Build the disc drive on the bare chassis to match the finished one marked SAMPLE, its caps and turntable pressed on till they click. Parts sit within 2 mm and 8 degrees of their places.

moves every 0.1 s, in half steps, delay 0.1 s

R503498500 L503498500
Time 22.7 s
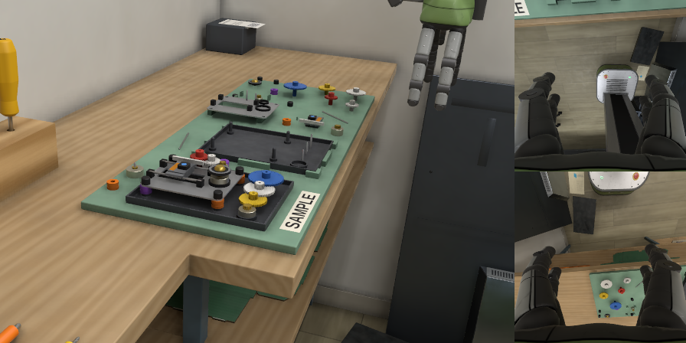C523 R599556548500600500462500407126t518426647i518574647m482574647r482426647e669521531 L572556469500600500538500592126t518574647i518426647m482426647r482574647e638520440

B502502500
B506508500
B512517500
B519525500
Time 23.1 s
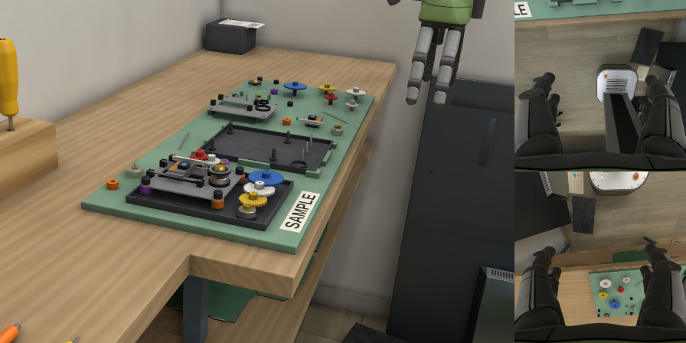C523 R597556547500600499462499407126t518426647i518574647m482574647r482426647e665521529 L569555467500600500538501592126t518574647i518426647m482426647r482574647e634520438

B525532500
B530539500
B534544500
B536548500
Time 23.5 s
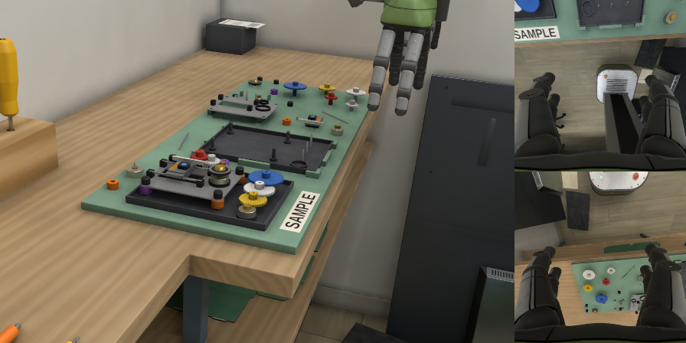C523 R578556536500600500462500407126t518426647i518574647m482574647r482426647e647521518 L550556456500600500538500592126t518574647i518426647m482426647r482574647e616520428

B539551500
B540553500
R500500497 L500500497 B540552501
B539551501
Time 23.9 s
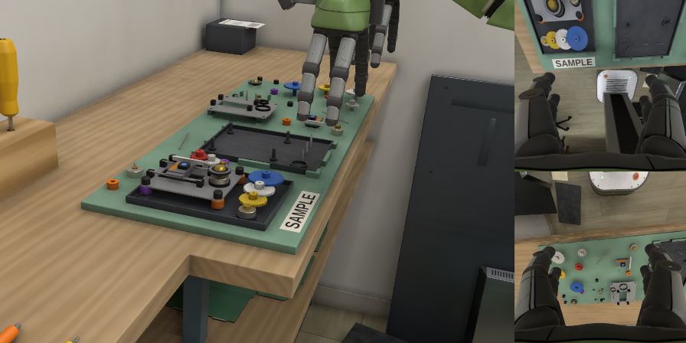C523 R553556521500600500462500407126t518426647i518574647m482574647r482426647e623521504 L525556441500600500538500593126t518574647i518426647m482426647r482574647e592520413

B538550500
B535546500
B531541500
B527535500
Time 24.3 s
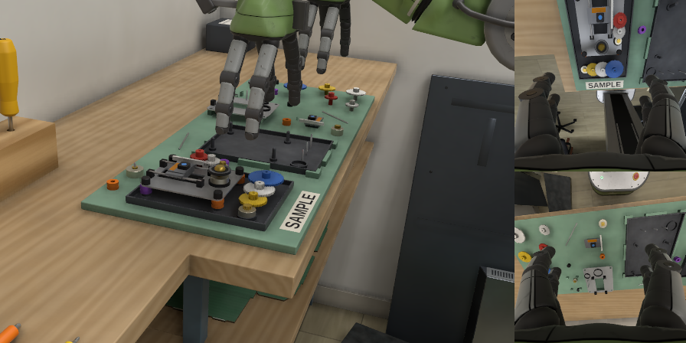C523 R530556508500600500462500407126t518426647i518574647m482574647r482426647e600521491 L502556428500600500538500593126t518574647i518426647m482426647r482574647e570520400

B521528500
B516521500
B510512500
hold
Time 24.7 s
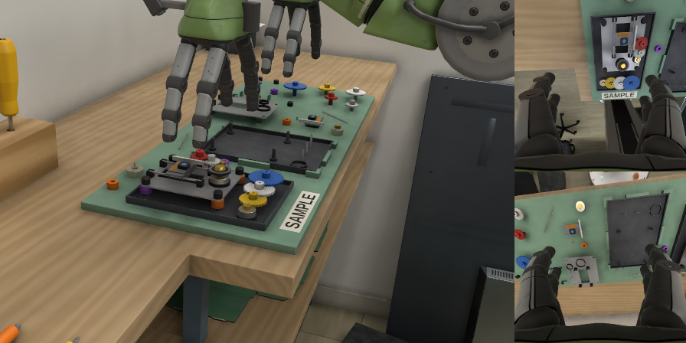C523 R520556502500600500462500407126t518426647i518574647m482574647r482426647e590521485 L492556422500600500538500593126t518574647i518426647m482426647r482574647e559520394

hold
hold
hold
hold
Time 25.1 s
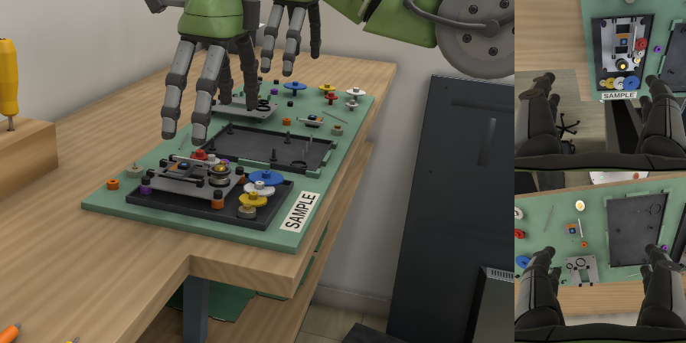C523 R521556503500600500462500407126t518426647i518574647m482574647r482426647e590521485 L493556423500600500538500593126t518574647i518426647m482426647r482574647e559520394

hold
hold
hold
hold
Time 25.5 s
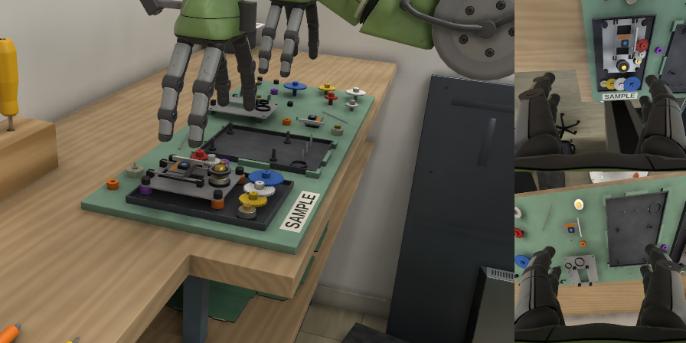C523 R520556502500600500462500407126t518426647i518574647m482574647r482426647e590521485 L492556422500600500538500593126t518574647i518426647m482426647r482574647e559520394

hold
R506500499500486503500t500503500i500497500m500497500r500503500 L492500481500494500500
R508504496502472504500t500509500i500491500m500491500r500509500 L479500458500486500500
R509506495502466504500t500512500i500488500m500488500r500512500 L470500435500480500500
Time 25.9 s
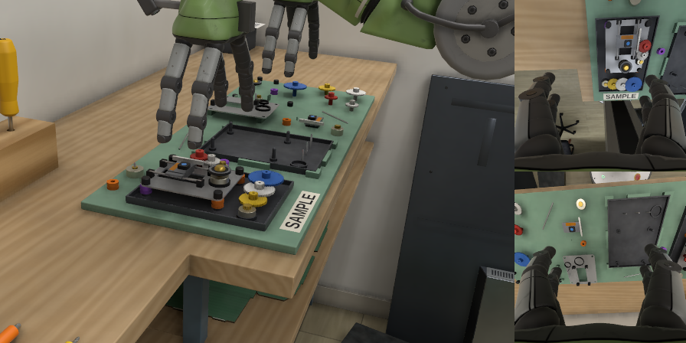C523 R521557502498600500472500404124t518430647i518570647m482570647r482430647e591522485 L490556418500600500533500594126t518574647i518426647m482426647r482574647e558520393

R509508495502464504500t500510500i500489500m500489500r500511500 L462500419500474500500
R506510499501464506500t500508500i500489500m500489500r500511500 L458502408500470500500
R500510500499464504500t500506500i500489500m500489500r500511500 L456502404499468502500
R496508502499464504500t500505500i500489500m500489500r500511500 L455500403499468502500
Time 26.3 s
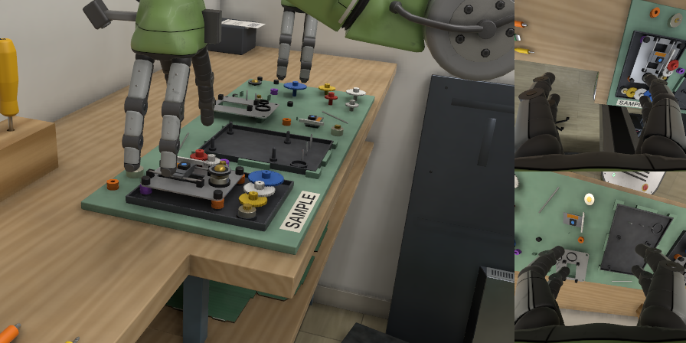C523 R521559501495600500500500400097t518442647i518556647m482556647r482444647e594524484 L481557399501600501512499599126t518574647i518426647m482426647r482574647e552520391

R495510503501464506500t500506500i500489500m500489500r500511500 L453500404499470502500
R496510502501464506500t500507500i500489500m500489500r500511500 L459500414499472502500
R497508500499464504500t500508500i500489500m500489500r500511500 L467500428499476502500
R500508503499464504500t500508500i500489500m500489500r500511500 L475500445496482502500
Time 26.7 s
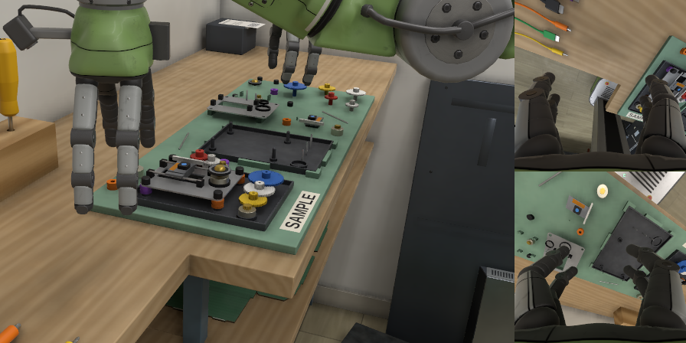C523 R520561502492600497527500404077t518450647i518543647m482543647r482457647e595526484 L471557380501600501491499600126t518574647i518426647m482426647r482574647e543520387

R502508504499464504500t500509500i500488500m500488500r500512500 L483498464496488502500e480494489
R505510504498464506500t500509500i500488500m500488500r500512500 L494498482499494502500e491494493
R505510504496464505500t500508500i500487500m500487500r500513500e506506499 L499496494e498496499
R506510505498464503500t500511500i500494500m500494500r500506500 L503498500
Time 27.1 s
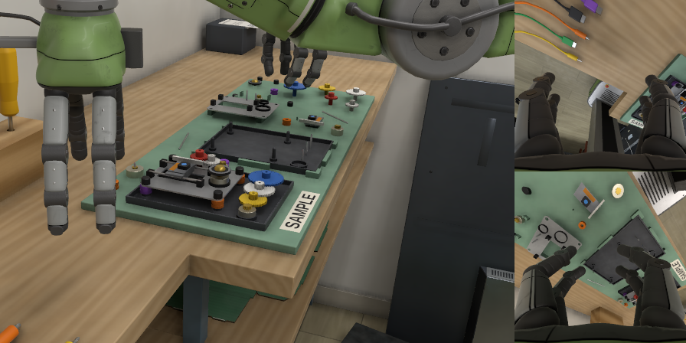C523 R520563502490599493553500415052t518461647i518529647m482529647r482471647e596527484 L468557375501600500485500599126t518574647i518426647m482426647r482574647e541518385

R506508505498464503500t500512499i500494499m500494499r500506499
R506508505496464505500t500513500
R506508505496464505500t500504499i500492498m500492498r500508498
R512510504498464503500t500513496i500477492m500477492r500523492
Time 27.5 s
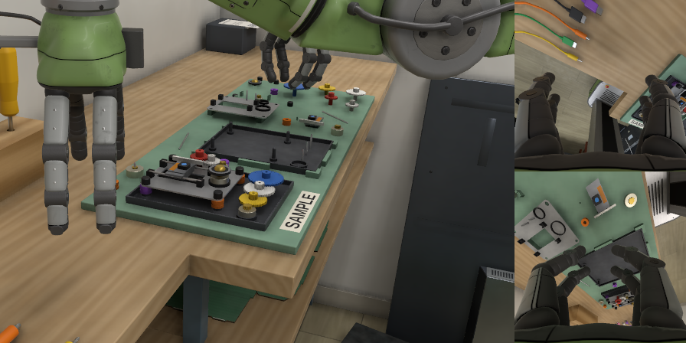C523 R521565503489599488574500433033t518474647i518523646m482523646r482477646e597526485 L468557375500600500485500599126t518574647i518426647m482426647r482574647e541518385

R518510504498464503500t500503500i500500501m500500501r500500501
R523510503495464503500t500510498i500492498m500492498r500508498
R526508500495464503500t500497502i500512504m500512504r500488504e508506499
R528508500496464502500e508510499
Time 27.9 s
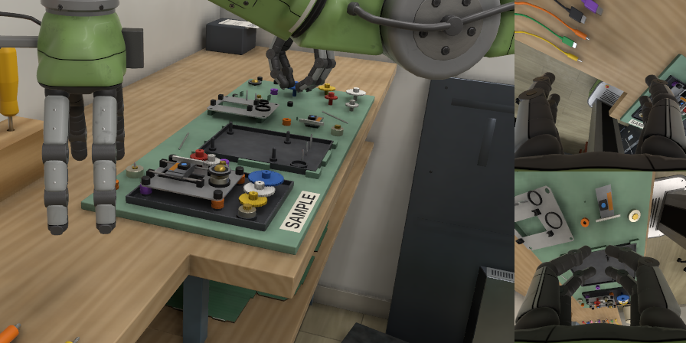C523 R525568503491598482590500456016t518482645i518514644m482514644r482486644e599526484 L468557375500600500485500599126t518574647i518426647m482426647r482574647e541519385

R528510500496464502500
R527510498494464501500e507498498
R527510498496464499500e506498499
R526508500496464499500e504498498
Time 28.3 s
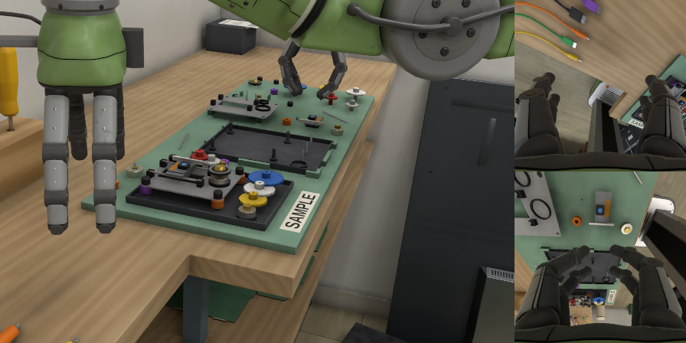C523 R531570503496597477598500483029t518477646i518522647m482522647r482478647e601526484 L468557375500600500485500599126t518574647i518426647m482426647r482574647e541519385

R527510498494464501500e504498498
R527512498494464501500
R527510498496462499500
R530508498496462499500e504492498
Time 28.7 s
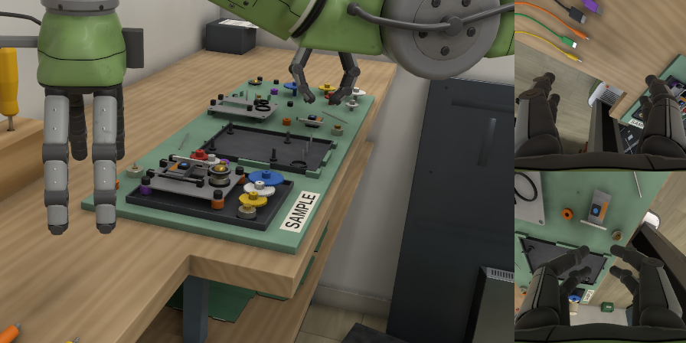C523 R537572502503596473599500511029t518477646i518522647m482522647r482478647e602525484 L468557375500600500485500599126t518574647i518426647m482426647r482574647e541519385

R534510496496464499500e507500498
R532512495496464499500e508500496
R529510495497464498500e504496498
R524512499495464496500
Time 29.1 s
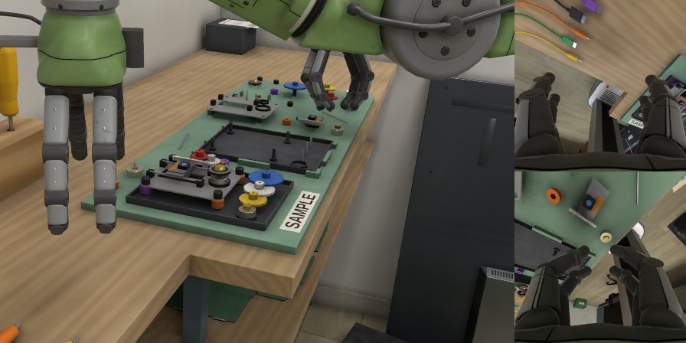C523 R543575501511595472593500538029t518477646i518522647m482522647r482477647e604524483 L468557375500600500485500599126t518574647i518426647m482426647r482574647e541519385

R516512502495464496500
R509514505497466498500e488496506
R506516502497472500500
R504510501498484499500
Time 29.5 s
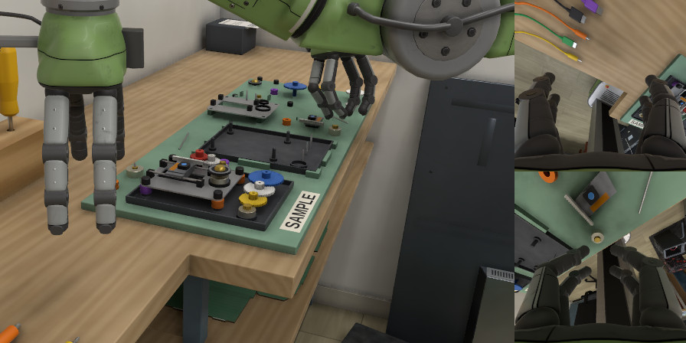C523 R546578502520594473580500559029t518477646i518522647m482522647r482477647e602523483 L468557375500600500485500599126t518574647i518426647m482426647r482574647e541519385

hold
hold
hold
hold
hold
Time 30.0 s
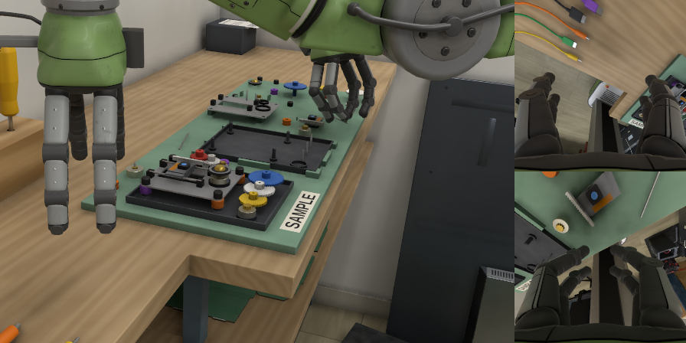C523 R546578502521594473579500561029t518477646i518522647m482522647r482477647e601523484 L468557375500600500485500599126t518574647i518426647m482426647r482574647e541519385

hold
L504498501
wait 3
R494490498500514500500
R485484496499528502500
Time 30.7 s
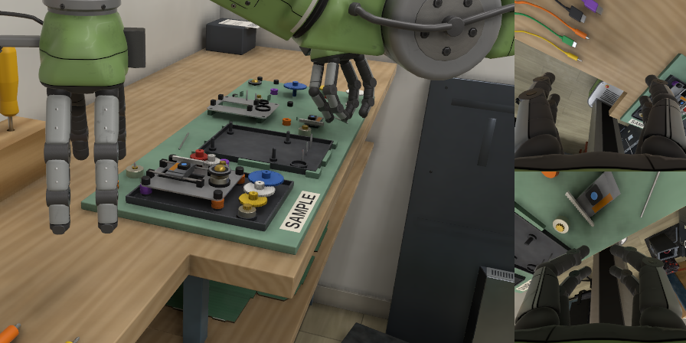C523 R546578502521594473580500560029t518477646i518522647m482522647r482477647e601523484 L469557375500600500485500599126t518574647i518426647m482426647r482574647e541519385

R479486494499534502500
R475492493500536500500
R471494492500536500500
R471498492500536500500
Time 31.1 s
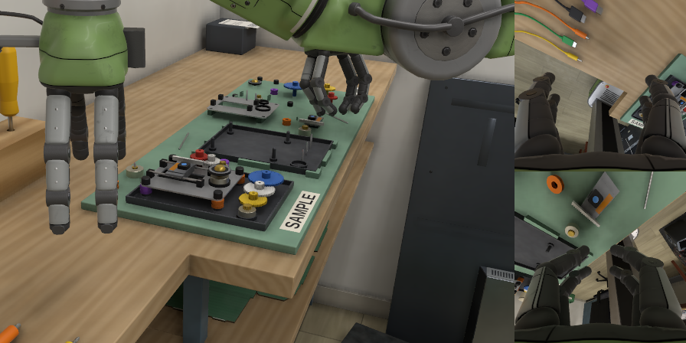C523 R540576501513594469593500537029t518477646i518522647m482522647r482477647e600526485 L469557375500600500485500599126t518574647i518426647m482426647r482574647e541519385

R472500493500536500500e493518502
R472500493499536502500e496518502 Le500498500
R472504493499536502500
R474508495500536500500e497524500 Le500496500
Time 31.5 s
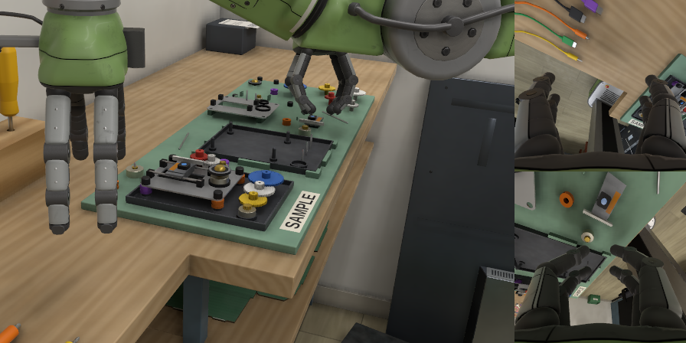C523 R533576499504594466599500511029t518477646i518522647m482523647r482477647e598531486 L469557375500600500485500599126t518574647i518426647m482426647r482574647e541518385

R481516495502534501500
R488522498500528503500
R497514500499516502500e505512497
hold
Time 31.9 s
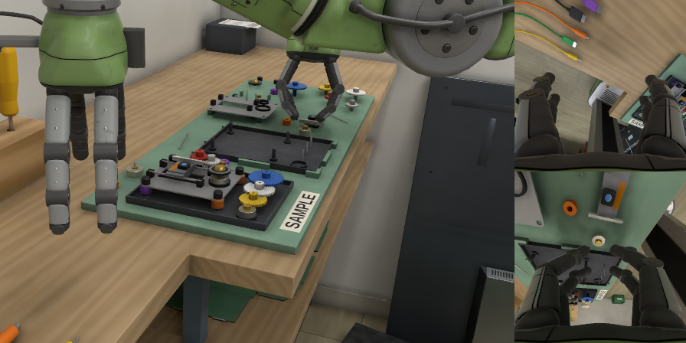C523 R528580498496594466599500488029t518477646i518522647m482523647r482477647e599536485 L469557375500600500485500599126t518574647i518426647m482426647r482574647e541518385

hold
hold
hold
hold
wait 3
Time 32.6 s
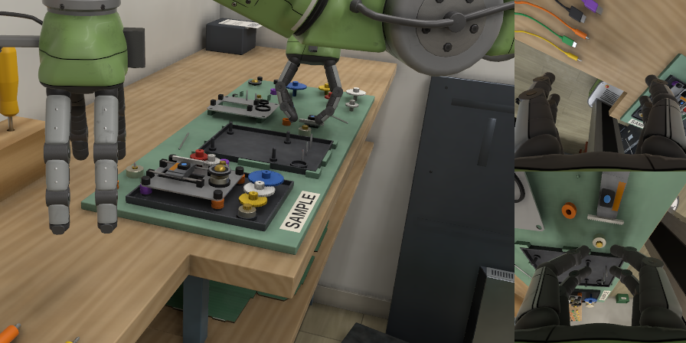C523 R529580498495594466599500487029t518477646i518522647m482523647r482477647e599535485 L468557375500600500485500599126t518574647i518426647m482426647r482574647e541518385

R503508500
R503516500
R501518498
R500514500
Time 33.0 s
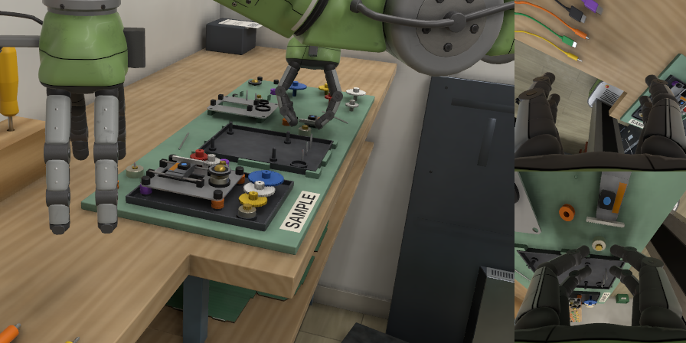C523 R529583498495594466599500487029t518477646i518522647m482523647r482477647e599537485 L469557375500600500485500599126t518574647i518426647m482426647r482574647e541518385

R502510501
R502506501
R503502500
hold
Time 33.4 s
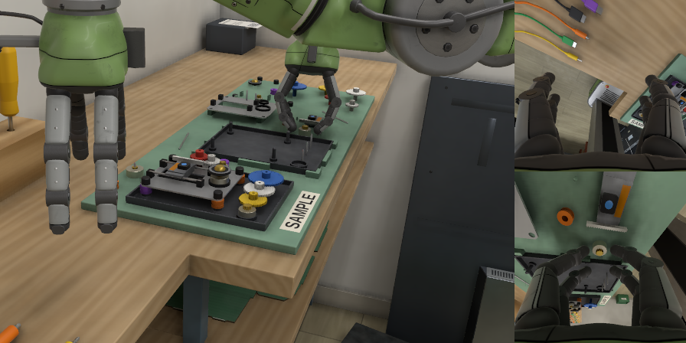C523 R529584498495594466599500487029t518477646i518522647m482523647r482477647e599538485 L468557375500600500485500599126t518574647i518426647m482426647r482574647e541518385

hold
Rt500502500i500497500m500497500r500503500
Rt500505500i500495500m500495500r500505500
Ri500495500m500495500r500505500
Rt500505500i500495500m500495500r500505500
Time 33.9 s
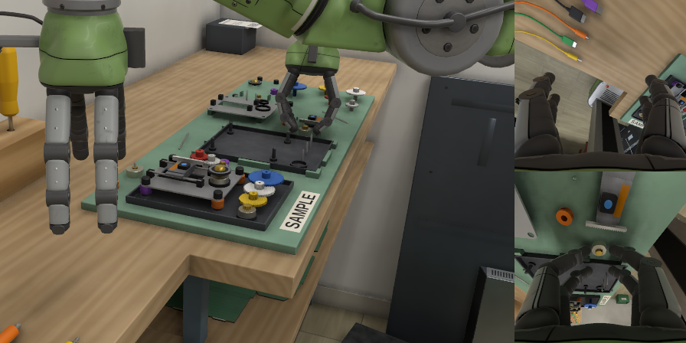C523 R529584498495594466599500487022t518481646i518519647m482519647r482481647e599538485 L469557375500600500485500599126t518574647i518426647m482426647r482574647e541518385

Rt500502499i500496499m500496499r500504499
Rt500504499i500493498m500493498r500507498
R503496500
R501482498500498500500t500505498i500493497m500495498r500505498
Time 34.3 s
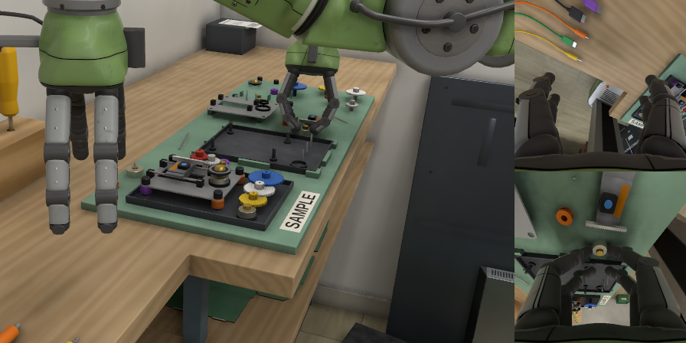C523 R529584498495594466599500487019t518482646i518517647m482513645r482487645e599537485 L469557375500600500485500599126t518574647i518426647m482426647r482574647e541518385

R501468493500496500500i500493498
R499462469500492500500t500506499
R496464441500488500500t500505499m500499500r500501500
R492474420500486500500
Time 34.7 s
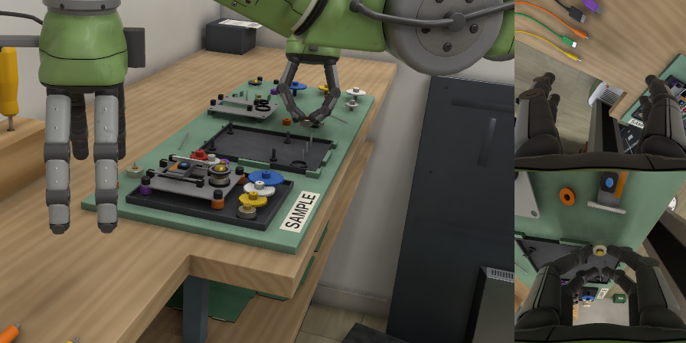C523 R528577491497594466600500493018t518483647i518517647m482510644r482490644e599535484 L469557375500600500485500599126t518574647i518426647m482426647r482574647e541518385

R492488410500484500500
R492498407500482500500
R491500409499484502500
R493508418497486500500
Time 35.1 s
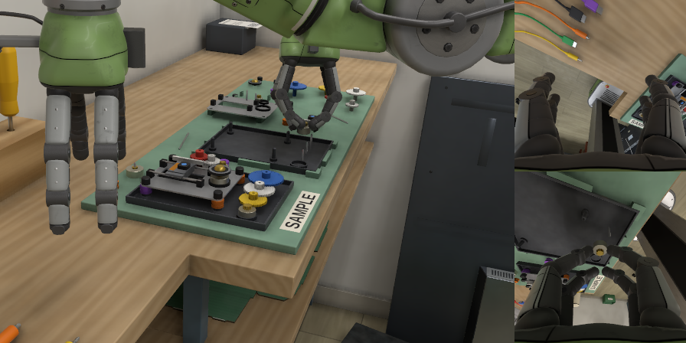C523 R526576471502594467600500506018t518483647i518517647m482510644r482490644e598536482 L469557375500600500485500599126t518574647i518426647m482426647r482574647e541518385

R494516434497488500500
R495524458499490502500
R499528479499494502500
R503518492
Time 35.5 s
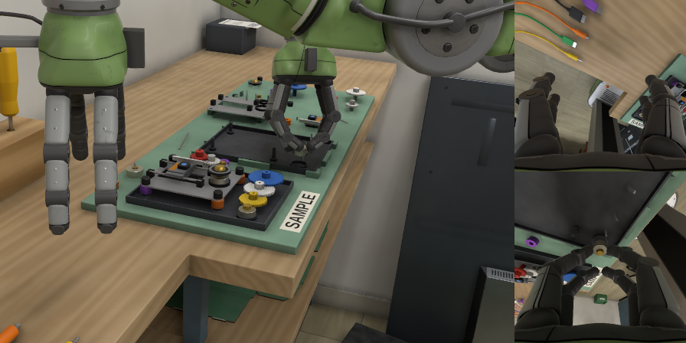C523 R524581461504594467599500513018t518483647i518517647m482510644r482490644e597539481 L468557375500600500485500599126t518574647i518426647m482426647r482574647e541518385

hold
hold
Rm500501500r500499500
R502500501
hold
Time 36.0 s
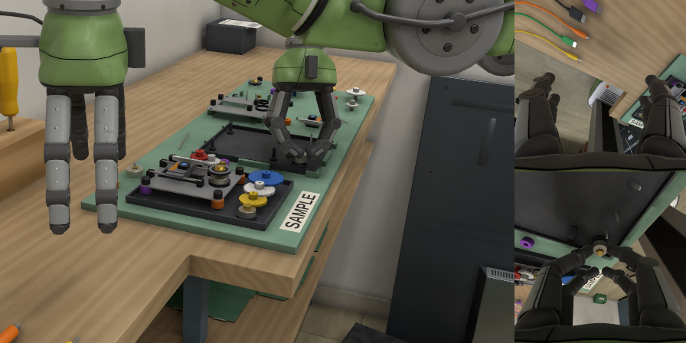C523 R524581460504594466599500513018t518483647i518517647m482510644r482490644e597540481 L469557375500600500485500599126t518574647i518426647m482426647r482574647e541518385

R502502501
Rm500499500r500501500
R502504501
R503506500
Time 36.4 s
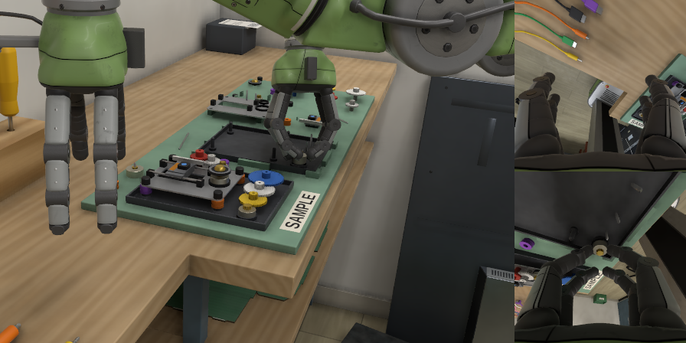C523 R524582461504594466599501513018t518483647i518517647m482510644r482490644e597540481 L468557375500600500485500599126t518574647i518426647m482426647r482574647e541518385

R504506501
R503504502
R502504501
hold
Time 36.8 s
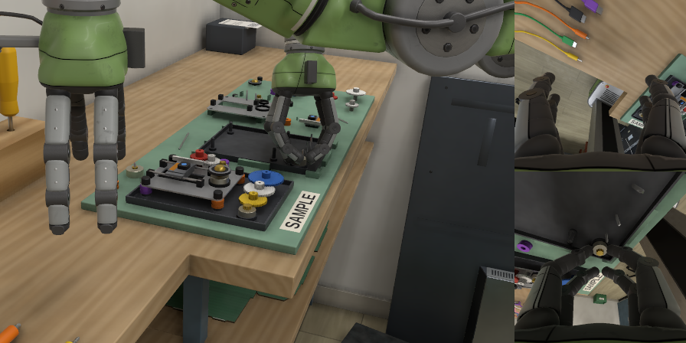C523 R524583461504594466599501513018t518483647i518517647m482510644r482490644e597540481 L468557375500600500485500599126t518574647i518426647m482426647r482574647e541518385

Rm500501500r500499500
Ri500494498
hold
Rt500503499i500495499
Rt500501500i500498500
Rt500499500i500501500
Rt500499500m500501500r500499500
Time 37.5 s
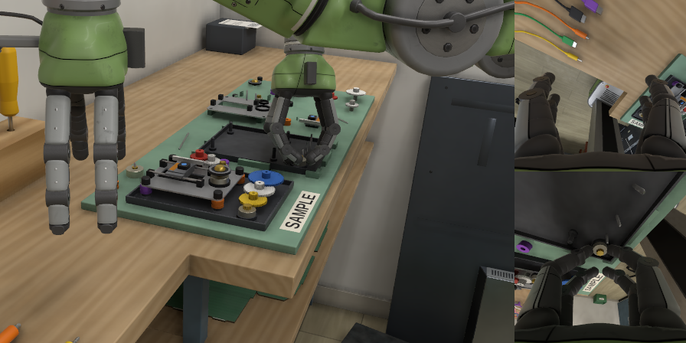C523 R524583461504594466599501513019t518483647i518518647m482510644r482490644e597540481 L468557375500600500485500599126t518574647i518426647m482426647r482574647e541518385

Rt500498499i500502499m500502500r500498500
Rt500497500i500503500m500503500r500497500
Rt500497500i500504500m500504500r500496500
Ri500502500m500506501r500494501
Rm500507502r500494502
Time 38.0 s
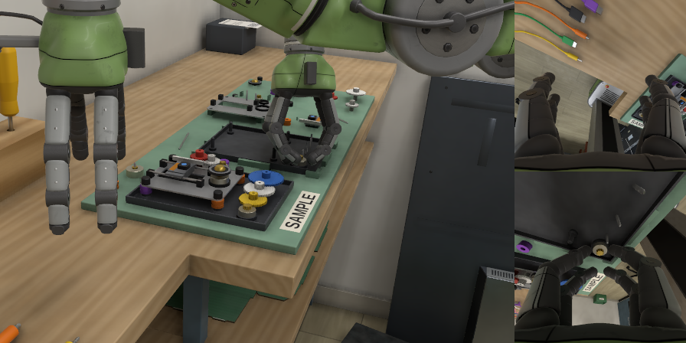C523 R524583461504594466599501513026t518479647i518521647m482514644r482486644e597540481 L468557375500600500485500599126t518574647i518426647m482426647r482574647e541518385

Rr500494502
R503496500t500501500i500499500r500497502
R500476500500504500500t500505498i500494498m500496499r500504499
R492454497500510500500t500502500i500498500m500500501r500500501
